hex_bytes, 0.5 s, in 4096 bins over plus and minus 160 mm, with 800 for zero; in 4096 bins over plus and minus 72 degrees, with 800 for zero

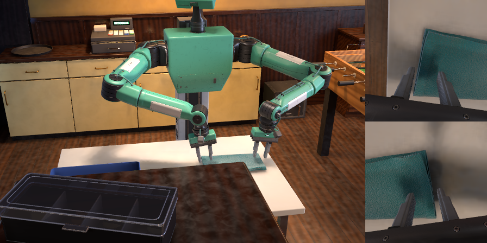R 88 909 1598, 14 99 3, -98 14 -13, 38. L 328 910 1625, -14 99 -1, -98 -14 -13, 38. Base. Camera 954, 0 42 91, 100 1 0

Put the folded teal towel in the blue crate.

8298279697FF7FE80EA748387CB961800800800A6B800800800
